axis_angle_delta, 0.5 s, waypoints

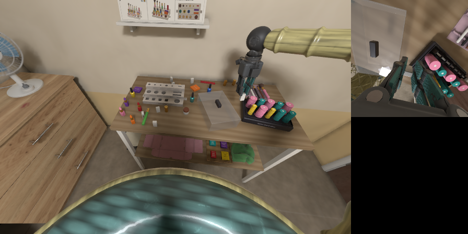R 707 -239 163, -13 -10 -99, 27 -96 7, 21. Camera 126 13 583, 63 11 -77, 18 -98 0

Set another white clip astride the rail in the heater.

position: 6.1 -17.8 -0.3; rotation: -0.36 0.06 -0.93 19.2; gripper: 1.2
